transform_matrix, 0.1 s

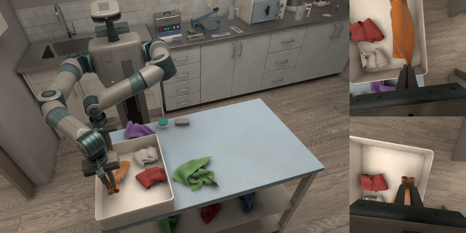R 793 -131 962, 0 0 -100, 1 -100 0, 14. L 582 -128 962, 0 0 -100, 0 -100 0, 3. Base. Camera 1365 52 1761, -74 14 -66, 26 96 -7
right matrix: 1.000 0.005 -0.001 0.793 0.005 -1.000 0.002 -0.131 -0.001 -0.002 -1.000 0.962; gripper: 0.014
left matrix: 1.000 -0.002 0.000 0.582 -0.002 -1.000 -0.005 -0.128 0.000 0.005 -1.000 0.962; gripper: 0.003
base: 0.000 0.000 0.000

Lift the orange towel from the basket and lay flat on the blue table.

right matrix: 1.000 0.001 0.002 0.793 0.001 -1.000 -0.001 -0.131 0.002 0.001 -1.000 0.961; gripper: 0.007
left matrix: 1.000 -0.002 0.000 0.582 -0.002 -1.000 -0.004 -0.128 0.000 0.004 -1.000 0.962
